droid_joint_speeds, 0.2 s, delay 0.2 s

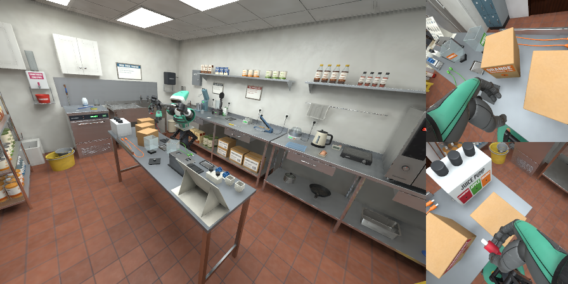R joints 123 70 -82 126 -77 102 -40, 397 -195 1137, 15 60 -79, 27 -79 -55, 16, tips 15 29 124, 23 61 125, 7 59 125, -10 43 56, -22 42 51. L joints 132 29 -103 107 -78 98 -50, 439 58 1088, -11 -25 -96, -54 -80 27, 36, tips 15 -21 125, 24 -72 125, 7 -72 125, -10 -40 66, -22 -39 60. Torso joints 243. Base. Camera 1372 1922 1679, -68 -62 -38, -70 71 9

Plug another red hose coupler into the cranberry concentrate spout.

[0.10, 0.03, 0.19, 0.07, 0.11, -0.05, 0.01, 0.99, 0.000, 0.000, 0.000, 0.000, 0.000, 0.000, 0.000, 0.000, 0.000, 0.000, 0.000, 0.000, 0.000, 0.000, 0.000, -0.12, 0.12, 0.03, 0.04, 0.51, 0.13, 0.30, 0.63, 0.000, 0.000, 0.000, 0.000, 0.000, 0.000, 0.000, 0.000, 0.000, 0.000, 0.000, 0.000, 0.000, 0.000, 0.000, 0.000, 0.000, 0.000, 0.00]
